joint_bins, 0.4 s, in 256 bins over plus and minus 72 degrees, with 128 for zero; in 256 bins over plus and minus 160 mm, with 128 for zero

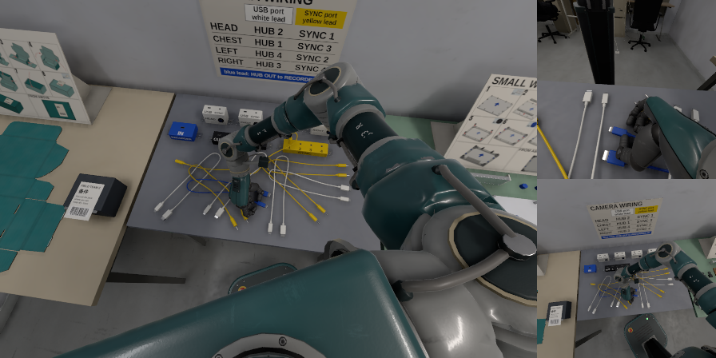R joints 68 15 -126 69 -60 65 96, 352 -64 1, -22 -43 -88, -72 68 -15, 9, tips 18 30 106, 18 64 108, 6 44 74, -10 40 66, -22 40 59. Torso joints 843. Base. Head -18 65. Camera 111 -21 741, 39 -13 -91, -31 -95 0

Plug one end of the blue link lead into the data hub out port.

127 127 129 131 126 126 132 24 128 128 128 128 128 128 128 128 128 128 128 128 128 128 128 128 128 128 128 128 128
